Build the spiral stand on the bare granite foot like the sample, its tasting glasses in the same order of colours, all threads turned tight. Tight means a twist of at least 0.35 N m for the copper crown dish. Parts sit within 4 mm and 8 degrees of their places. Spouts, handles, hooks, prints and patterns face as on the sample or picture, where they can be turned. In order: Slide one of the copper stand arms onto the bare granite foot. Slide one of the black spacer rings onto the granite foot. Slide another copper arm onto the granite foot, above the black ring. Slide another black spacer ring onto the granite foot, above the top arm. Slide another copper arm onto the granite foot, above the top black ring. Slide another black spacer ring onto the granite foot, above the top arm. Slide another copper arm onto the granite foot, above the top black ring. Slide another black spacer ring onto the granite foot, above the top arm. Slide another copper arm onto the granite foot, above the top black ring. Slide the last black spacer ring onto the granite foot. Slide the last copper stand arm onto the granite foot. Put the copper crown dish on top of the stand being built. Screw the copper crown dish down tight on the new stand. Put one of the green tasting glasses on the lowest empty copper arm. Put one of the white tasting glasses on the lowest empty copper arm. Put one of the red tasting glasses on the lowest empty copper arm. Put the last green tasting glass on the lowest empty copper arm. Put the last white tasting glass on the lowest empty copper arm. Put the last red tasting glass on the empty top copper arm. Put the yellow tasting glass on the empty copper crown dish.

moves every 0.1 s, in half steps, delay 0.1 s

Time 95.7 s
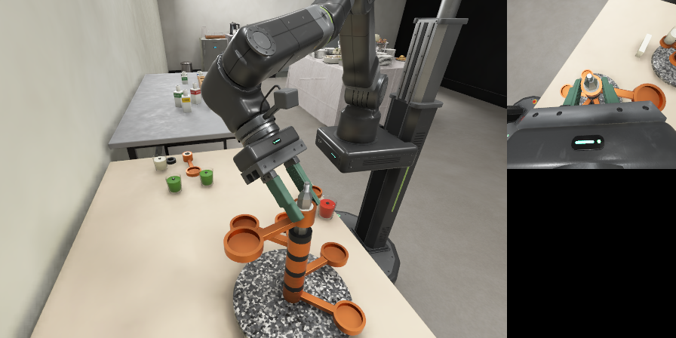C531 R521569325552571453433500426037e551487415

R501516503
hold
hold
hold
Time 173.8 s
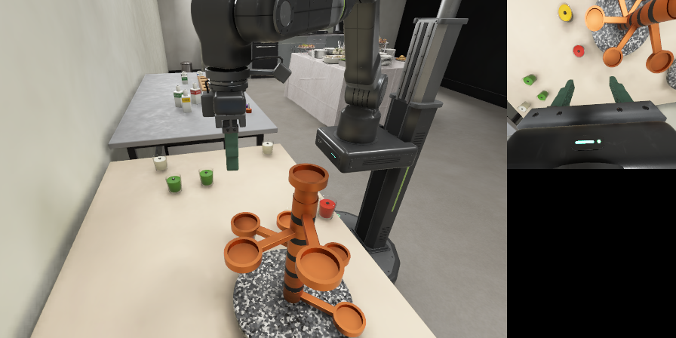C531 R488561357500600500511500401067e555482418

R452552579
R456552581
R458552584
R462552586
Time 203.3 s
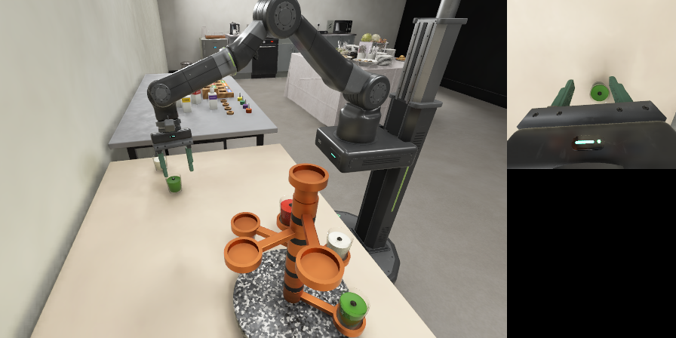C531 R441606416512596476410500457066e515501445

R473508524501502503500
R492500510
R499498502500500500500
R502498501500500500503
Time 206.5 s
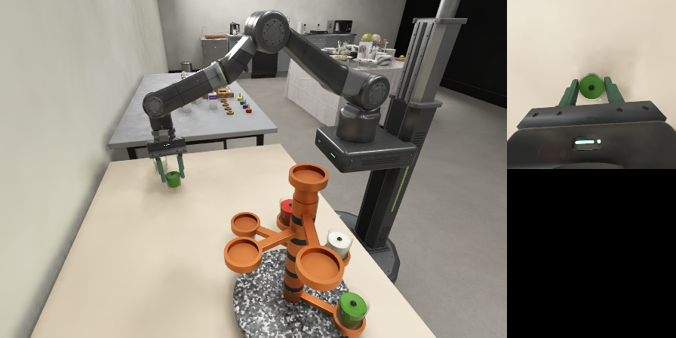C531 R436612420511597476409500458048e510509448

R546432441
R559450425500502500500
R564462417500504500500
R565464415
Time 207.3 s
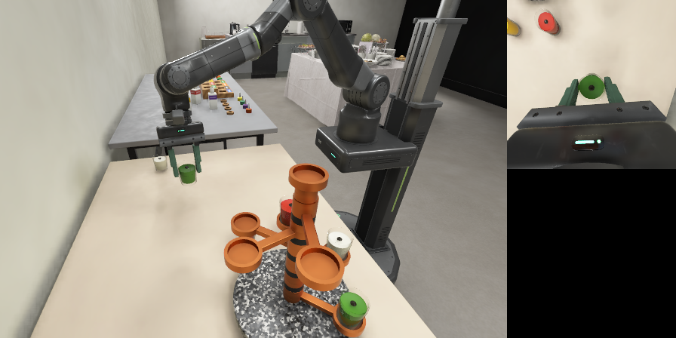C531 R458590390510597476408500462048e529490435

R565462419500502500500
R565462419498502499500
R564462417498504499500
R564462417
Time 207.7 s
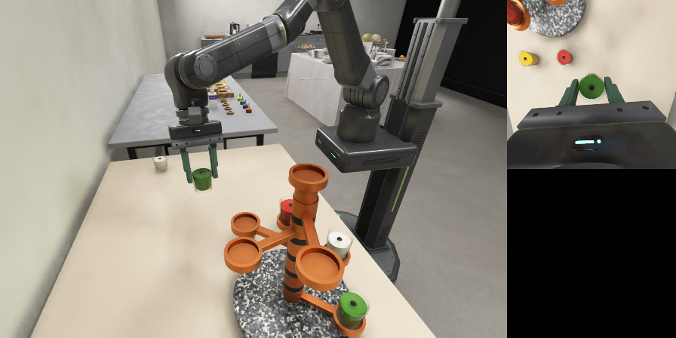C531 R472583372509597476407500464048e539485428

R565464419500502500500
R563462418500502500500
R564462417500504500500
R562468420
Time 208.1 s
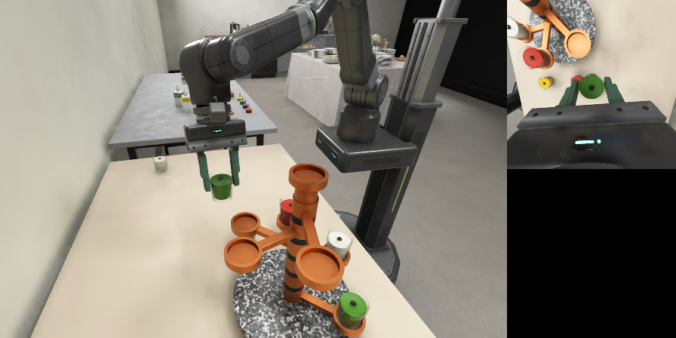C531 R485575353509597476406500466048e548484422

R551492437498502499500
R535514457498502499500
R518516480
R507504495
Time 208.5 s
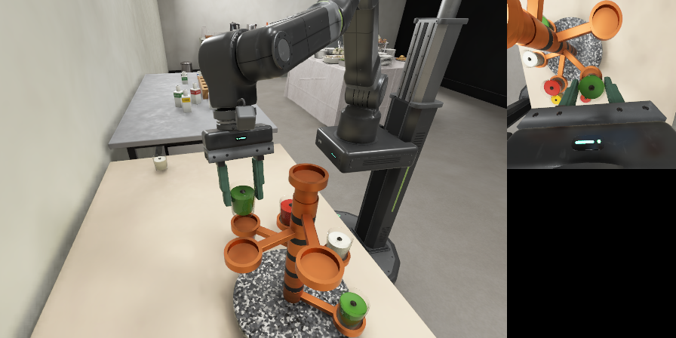C531 R496574339509597476405500468048e554486415

hold
hold
R501498503
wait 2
R502498505
hold
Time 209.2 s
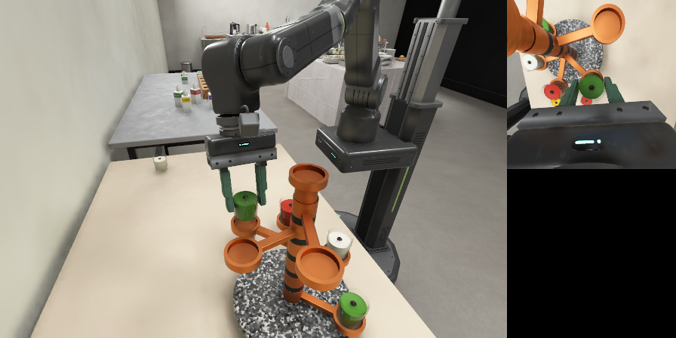C531 R497575338509597476405500468048e554486415

R501496503
hold
hold
R503508504
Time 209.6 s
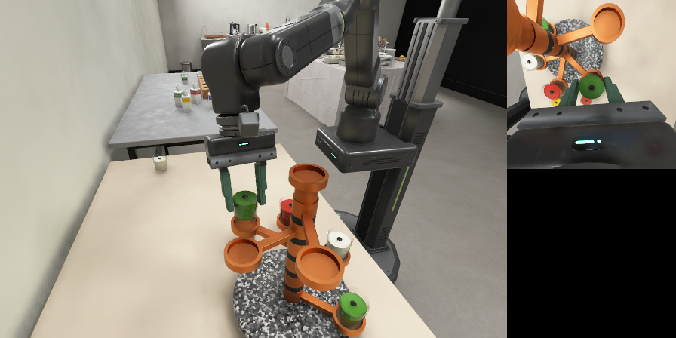C531 R497575338509597476405500468048e554486415

R503520504
R501522503499502502500
R502516501499502502512
R504508502
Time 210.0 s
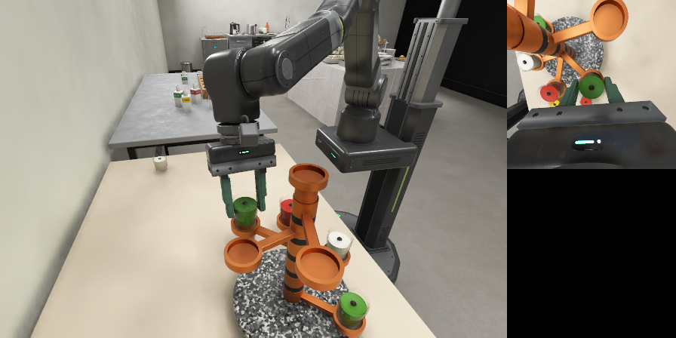C531 R497579338508597476405500468048e553487414

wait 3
R501498503
hold
hold
R499466511
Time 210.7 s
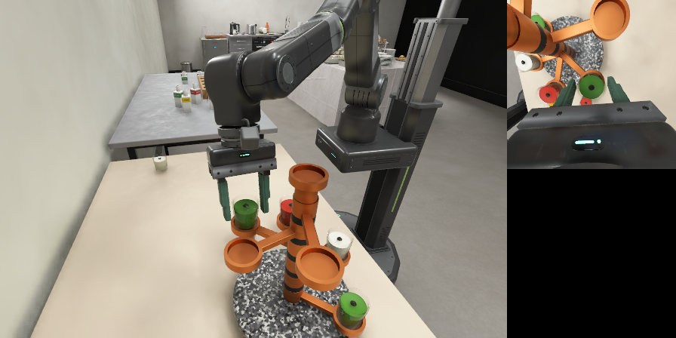C531 R497580338508597475405500468060e553487414

R492440523
R473448549496502498500
R453480573495506497500
R440506584494506499500
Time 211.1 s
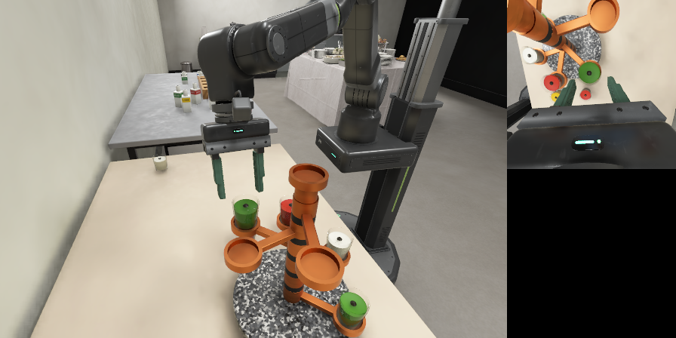C531 R493571345508596474405500470060e553483419

R440520584494506499503
R442528585496506498500
R442528585496506500500
R441528586496506500500
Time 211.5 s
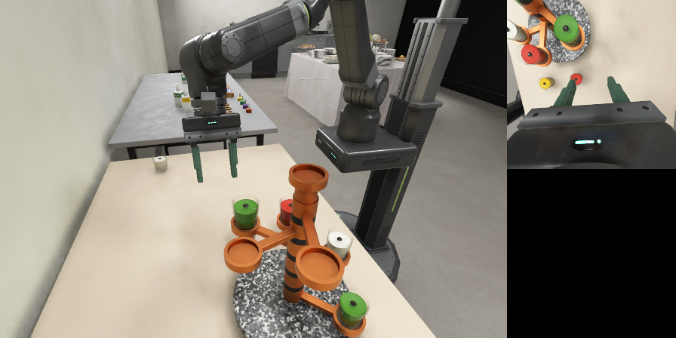C531 R479576363508595470403500474060e546481427

R441526586494506499500
R439528585494506499500
R440528584496506500500
R440528584496506500500
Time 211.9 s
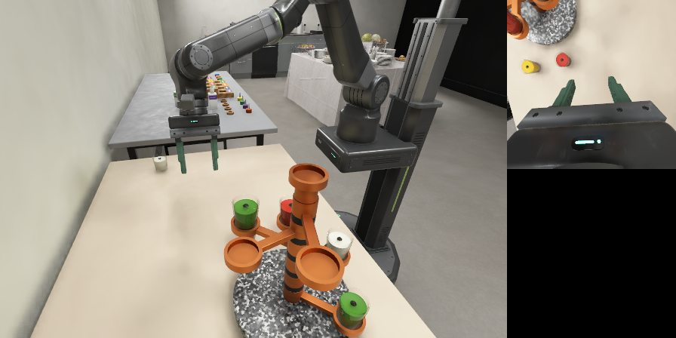C531 R466582381507593465402500478063e538482435

R442526585496506500500
R441526586496506500500
R439526585494506499503
R440528584494506499500
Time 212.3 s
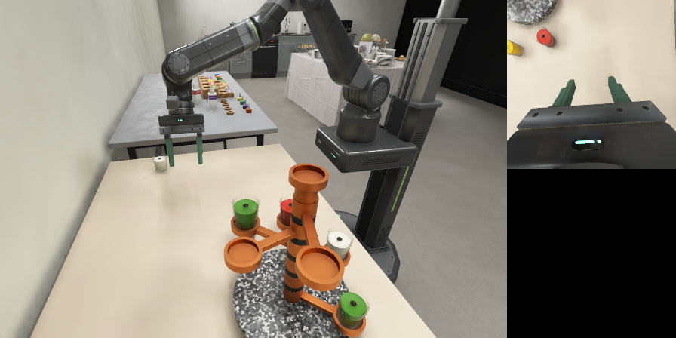C531 R453588399506592462402500483063e528486444

R440528584496504500500
R440528584496504500500
R440528584496506500500
R442528585496506500500
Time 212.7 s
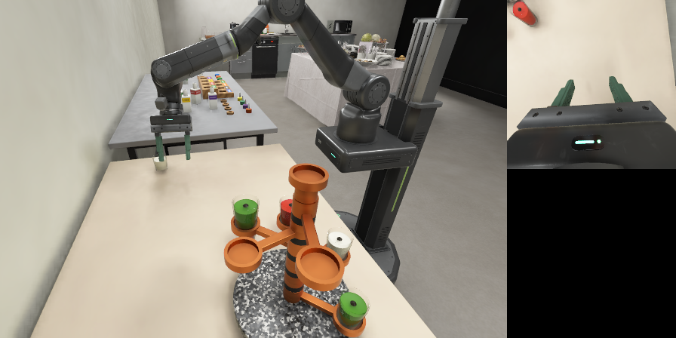C531 R440595417506590458401500486066e518493453

R440526584496506500500
R440528584494506499500
R440528584494506499500
R440528584495506502500
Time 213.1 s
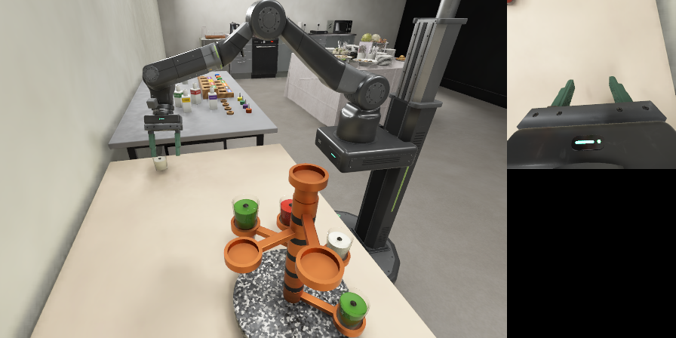C531 R426601435505589454400500491066e508503463

R442526580495506502500
R451522569496506500500
R463518555497504501500
R481510531
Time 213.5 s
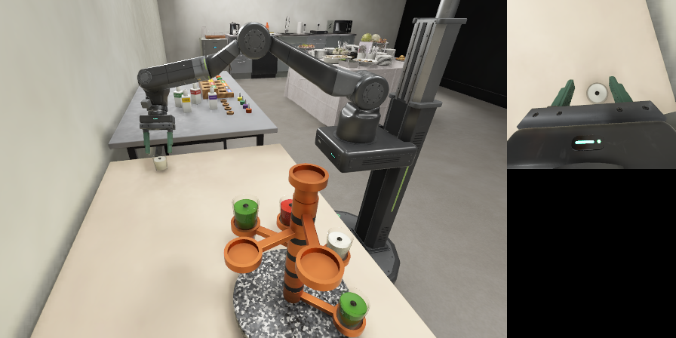C531 R415607451503587450400500495066e500517473

R495502509
hold
hold
hold
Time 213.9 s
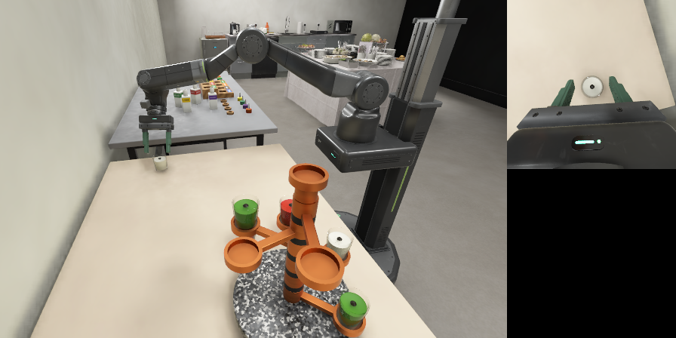C531 R413608454502587450400500495066e498521475

hold
R502498496
R502496496
hold
R503498499
hold
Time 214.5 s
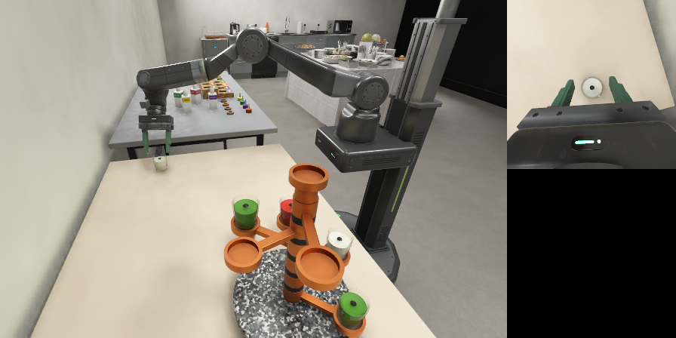C531 R413607453502587450400500495066e498521475

hold
R502526501
R502552501
R503556499
R503538499
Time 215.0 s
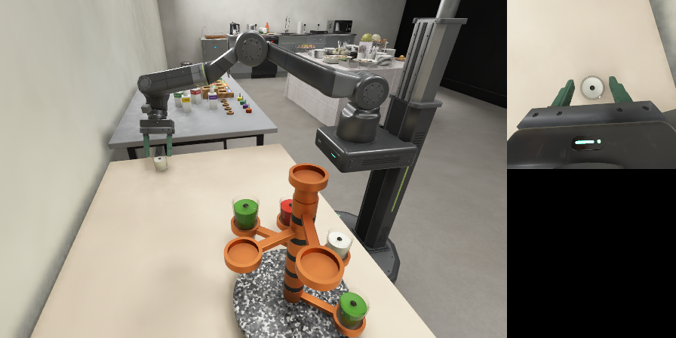C531 R413613453502587450400500495066e497524475

R503518499
R502506501
hold
R502498501500502500469
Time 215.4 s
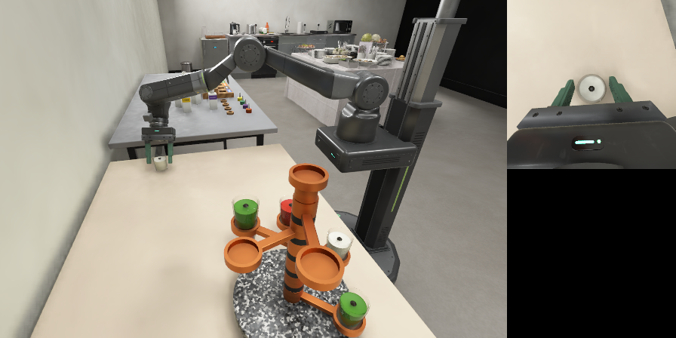C531 R413619453502587450400500495066e496527474

hold
hold
hold
hold
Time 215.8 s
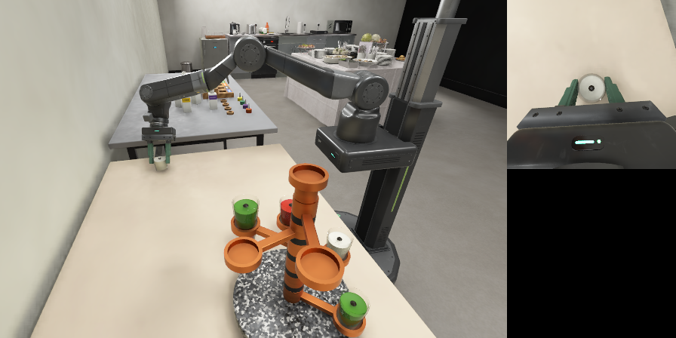C531 R413619453502587450400500496049e496527475

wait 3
R503466499
R505432496
R512412482500498500500
R526416462
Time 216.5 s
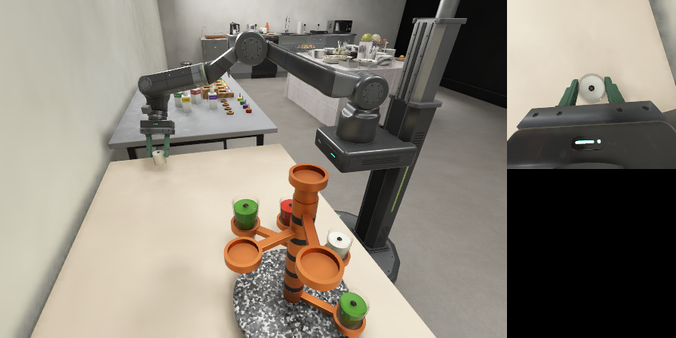C531 R413610453502587450400500496048e498522474

R537434436500496500500
R550452418
R554464411500496500500
R554466411
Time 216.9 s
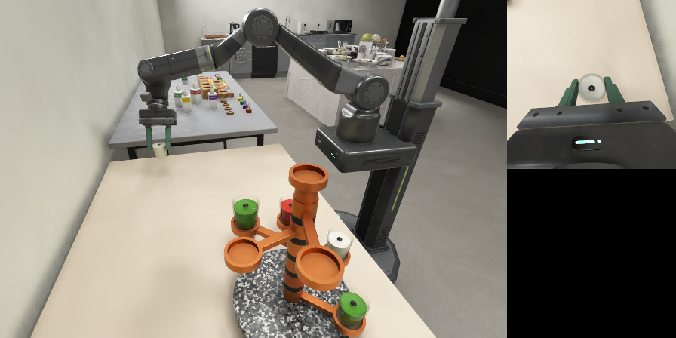C531 R422597438503587450400500494048e504508468

R554466411500496500500
R556466410
R556466410498496499500
R554466411
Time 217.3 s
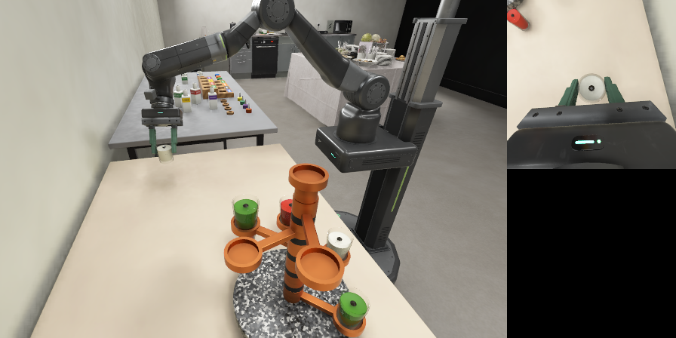C531 R433590419504587450400500491048e513497458

R553466413500496500500
R555466412
R555466412500496500500
R554466411
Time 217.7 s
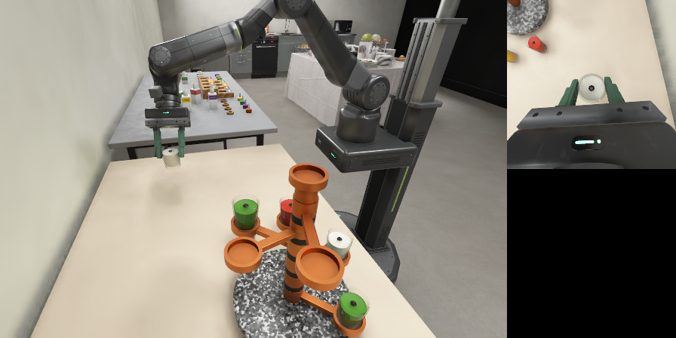C531 R445584399505587451401500489048e522490449

R554466411498498499500
R555466412498496499500
R554466413500496500500
R553466413
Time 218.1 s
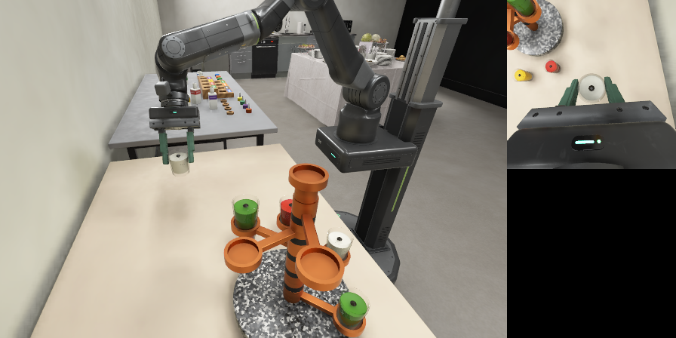C531 R456577380507587450401500486048e530485441

R553466413500498500500
R554464413500496500500
R554464413497496501500
R554466413497496501500
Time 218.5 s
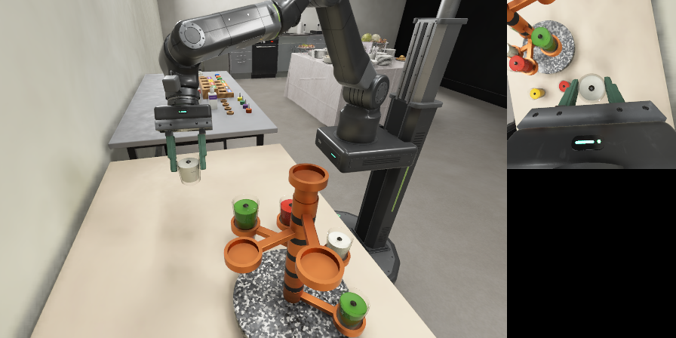C531 R467570360508587451401500484048e538483433

R554466413
R554466413500496500500
R553466413
R553466413500498500500
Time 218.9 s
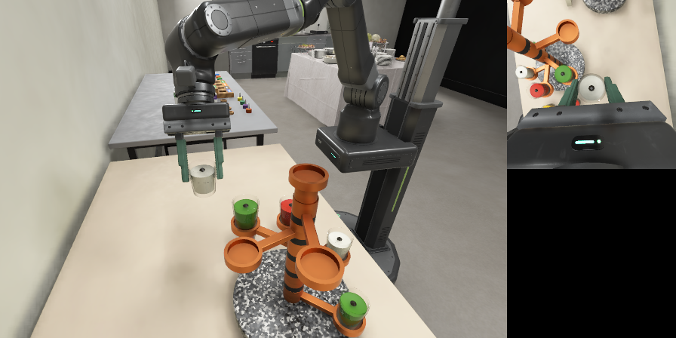C531 R479563341509587451402500482048e544484425

R555466412500496500500
R555468412
R555480412498496499500
R552498417
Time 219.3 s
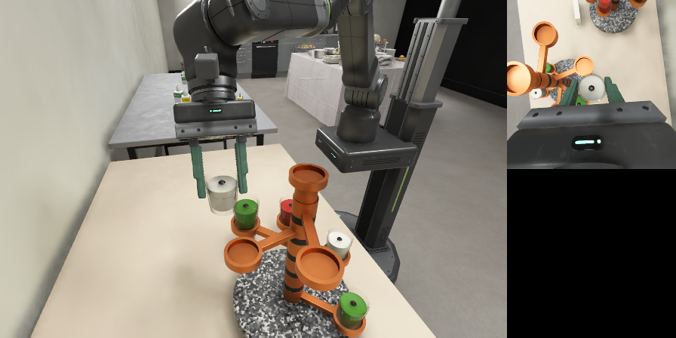C531 R490557321510587452402500480048e550488416

R537524441497496501500
R522542469
R508530490
R504508500500500500500
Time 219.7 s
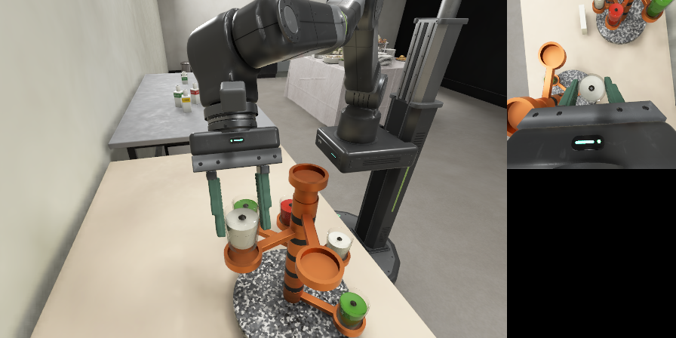C531 R497563310511587451403500477048e552495407

hold
hold
R501498503
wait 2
R500496504
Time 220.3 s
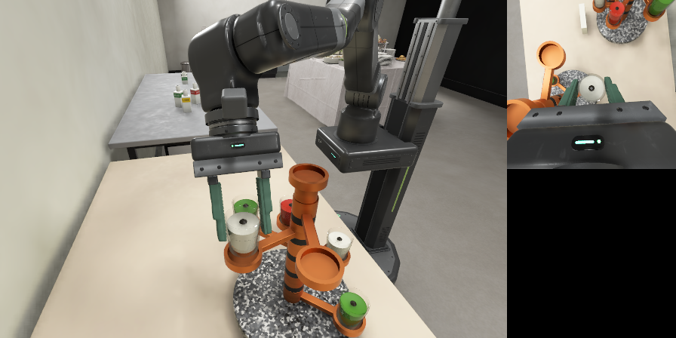C531 R497564310511587451403500477048e552495407

hold
hold
R503498504
hold
R503502504
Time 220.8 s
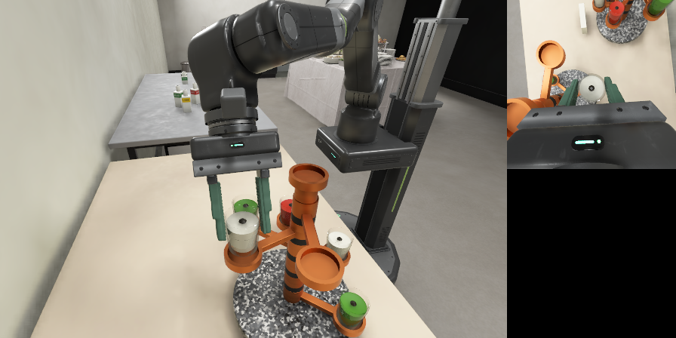C531 R497564310511587451403500477048e552495407

R503512504
R501520503
R501520503
R501512503500500500512
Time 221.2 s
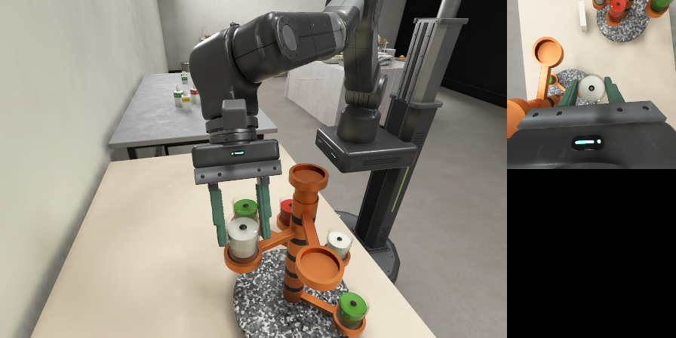C531 R497567310511587451403500477048e552496407

R503504504
hold
hold
hold
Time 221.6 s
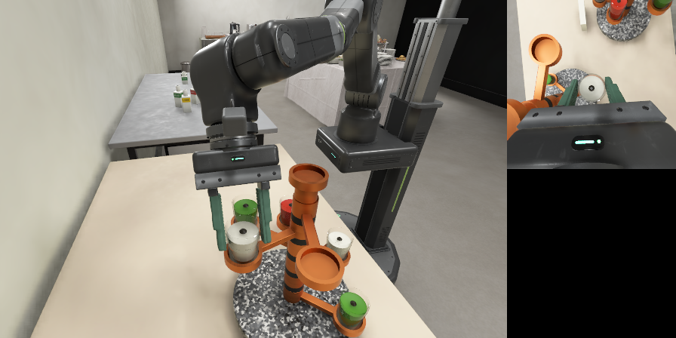C531 R497569310511587451403500477060e552496407

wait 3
R498472517
R495446534
R493432558
R493442576500500500503
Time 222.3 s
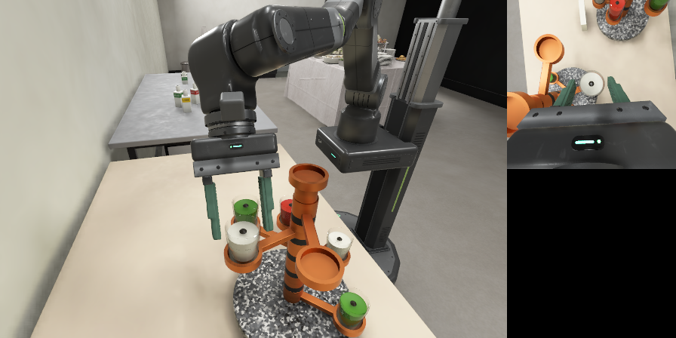C531 R496563313511587451403500477060e552492409

R496472591
R501506598500500500504
R503532598
R504546593
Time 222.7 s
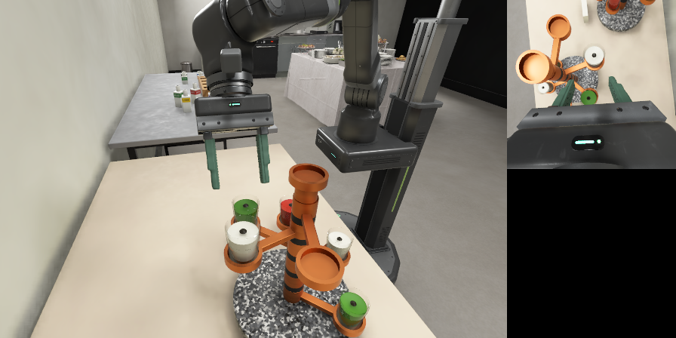C531 R495557332511587451403500477064e554480422

R505556587
R503562582500502500500
R505570574
R505578566502500501503
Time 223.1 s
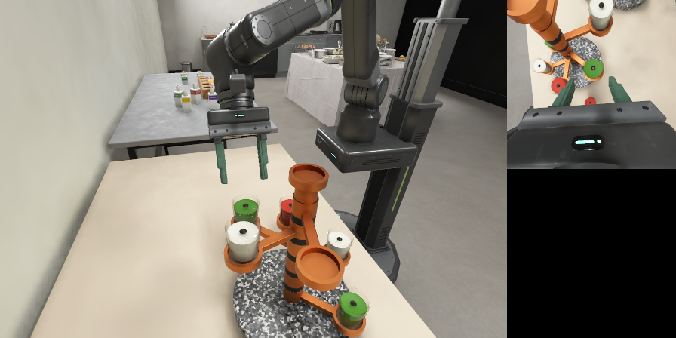C531 R496569350511586451402500478064e554474430

R503586557
R505592546
R503594536500502500500
R502594526
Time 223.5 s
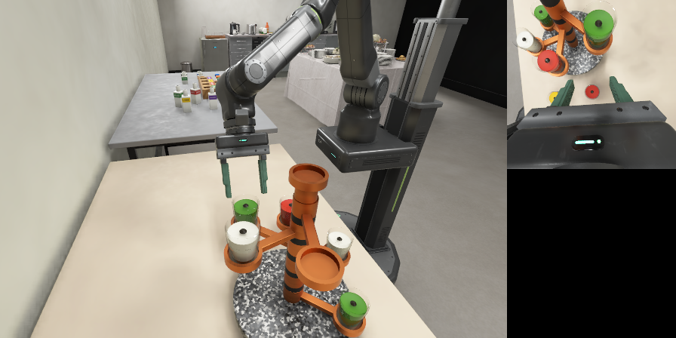C531 R496588362511587451402499478067e549476431

R503582515
R502564508
R502534505
R501510503
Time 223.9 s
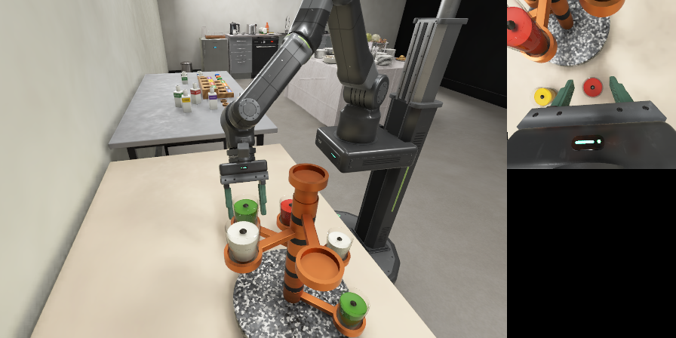C531 R496606365510587451402500479067e543484427

hold
hold
R502526501
R502552501
